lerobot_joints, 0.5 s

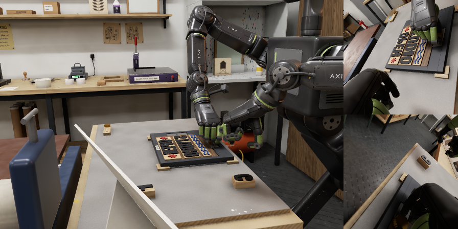R joints 121 13 -143 113 -3 13 98, 357 8 31, -1 0 -100, -10 100 0, 10, tips 17 28 106, 18 63 107, 6 43 71, -10 40 63, -21 39 57. L joints 120 84 -121 134 88 -50 5, 358 240 106, 0 0 -100, -71 71 0, 21, tips 16 -22 107, 17 -71 108, 6 -44 74, -10 -40 66, -21 -39 59. Torso joints 383. Base. Camera 656 906 386, -17 -95 -26, -98 18 -2
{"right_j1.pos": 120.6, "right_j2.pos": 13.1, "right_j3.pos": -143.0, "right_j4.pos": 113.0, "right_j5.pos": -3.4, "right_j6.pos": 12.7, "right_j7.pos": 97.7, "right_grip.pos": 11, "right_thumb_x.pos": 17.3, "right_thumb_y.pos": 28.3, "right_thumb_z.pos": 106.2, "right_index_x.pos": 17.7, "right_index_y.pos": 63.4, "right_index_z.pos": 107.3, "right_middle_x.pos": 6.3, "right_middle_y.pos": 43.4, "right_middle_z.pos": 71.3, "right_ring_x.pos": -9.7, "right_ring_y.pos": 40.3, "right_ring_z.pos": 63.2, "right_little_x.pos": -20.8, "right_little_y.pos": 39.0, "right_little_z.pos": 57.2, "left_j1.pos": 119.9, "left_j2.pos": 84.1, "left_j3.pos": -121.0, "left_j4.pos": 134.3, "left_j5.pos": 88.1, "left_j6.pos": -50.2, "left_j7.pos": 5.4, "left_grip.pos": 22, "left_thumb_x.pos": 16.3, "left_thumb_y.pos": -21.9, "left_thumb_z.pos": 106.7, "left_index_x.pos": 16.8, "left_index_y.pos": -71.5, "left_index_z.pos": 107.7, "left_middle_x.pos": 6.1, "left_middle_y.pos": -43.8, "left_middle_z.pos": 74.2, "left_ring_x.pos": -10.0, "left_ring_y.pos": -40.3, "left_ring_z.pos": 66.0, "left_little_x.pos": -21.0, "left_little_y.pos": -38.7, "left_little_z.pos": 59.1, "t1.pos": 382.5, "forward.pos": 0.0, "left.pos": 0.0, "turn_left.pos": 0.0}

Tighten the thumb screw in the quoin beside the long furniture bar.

{"right_j1.pos": 117.8, "right_j2.pos": 11.7, "right_j3.pos": -134.3, "right_j4.pos": 130.0, "right_j5.pos": 35.0, "right_j6.pos": -44.7, "right_j7.pos": 111.0, "right_grip.pos": 0, "right_thumb_x.pos": 18.1, "right_thumb_y.pos": 37.1, "right_thumb_z.pos": 103.0, "right_index_x.pos": 19.7, "right_index_y.pos": 54.0, "right_index_z.pos": 103.6, "right_middle_x.pos": 6.3, "right_middle_y.pos": 43.5, "right_middle_z.pos": 65.7, "right_ring_x.pos": -9.6, "right_ring_y.pos": 40.8, "right_ring_z.pos": 57.8, "right_little_x.pos": -20.7, "right_little_y.pos": 39.8, "right_little_z.pos": 53.7, "left_j1.pos": 119.8, "left_j2.pos": 84.1, "left_j3.pos": -121.0, "left_j4.pos": 134.1, "left_j5.pos": 88.1, "left_j6.pos": -50.1, "left_j7.pos": 5.2, "left_grip.pos": 22, "left_thumb_x.pos": 16.3, "left_thumb_y.pos": -21.8, "left_thumb_z.pos": 106.7, "left_index_x.pos": 16.8, "left_index_y.pos": -71.5, "left_index_z.pos": 107.6, "left_middle_x.pos": 6.1, "left_middle_y.pos": -44.0, "left_middle_z.pos": 73.5, "left_ring_x.pos": -10.0, "left_ring_y.pos": -40.3, "left_ring_z.pos": 65.3, "left_little_x.pos": -20.7, "left_little_y.pos": -38.8, "left_little_z.pos": 59.1, "t1.pos": 382.6, "forward.pos": 0.0, "left.pos": -0.2, "turn_left.pos": 0.0}
